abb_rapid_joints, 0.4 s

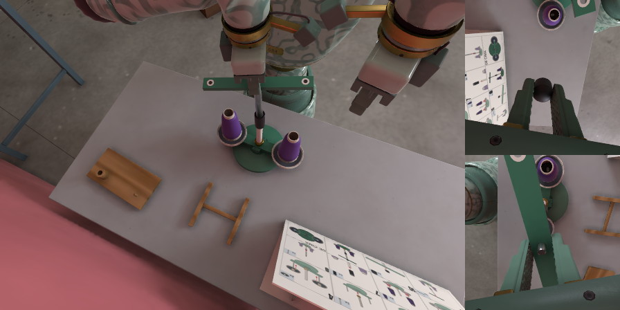R joints 94 6 -71 101 142 -133 34, 381 39 347, -7 6 -100, 94 34 -4, 23. L joints 120 53 -89 120 154 -123 11, 393 221 402, 0 0 -100, -98 18 0, 21. Torso joints 315. Base. Camera 666 153 748, -31 -22 -93, -41 91 -8
T_ROB_R: MoveAbsJ [94.1,6.2,-71.1,100.8,142.0,-132.8,34.2], vmax, fine, tool0;
T_ROB_R: g_MoveTo 23.4;
T_ROB_L: MoveAbsJ [120.2,53.4,-89.0,120.2,153.7,-123.1,10.9], vmax, fine, tool0;
T_ROB_L: g_MoveTo 20.9;
Set_torso [314.7];
Set_base [0.0,0.0,0.0];

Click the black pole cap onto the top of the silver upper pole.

T_ROB_R: MoveAbsJ [98.7,5.9,-75.8,102.6,140.2,-127.1,47.2], vmax, fine, tool0;
T_ROB_R: g_MoveTo 0.1;
T_ROB_L: g_MoveTo 0.3;
Set_base [0.0,0.1,0.0];
